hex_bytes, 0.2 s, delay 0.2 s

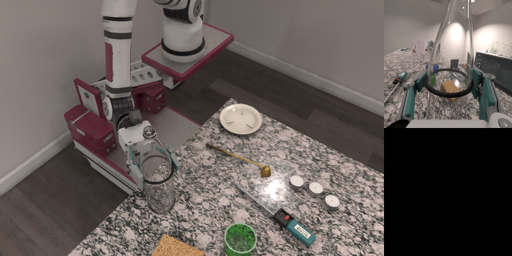R -77 675 484, 50 1 -87, -86 -8 -50, 82. Camera 1752, 0 74 68, 100 0 0

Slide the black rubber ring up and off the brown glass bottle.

8058027FD8007E984B6BA
